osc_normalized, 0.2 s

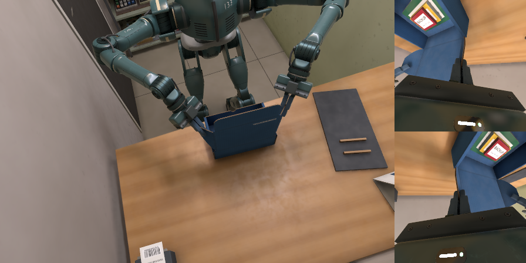R 609 -161 184, 51 45 -73, -66 75 0, 2. L 608 123 182, 51 -44 -74, 66 75 0, 2. Base. Camera 1050 -170 971, -49 -1 -87, 20 97 -13

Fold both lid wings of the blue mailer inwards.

[-0.028, 0.033, -0.004, 0.002, -0.001, -0.223, 1.00, -0.027, -0.036, 0.000, 0.003, -0.009, 0.223, 1.00, 0.000, 0.000, 0.000]
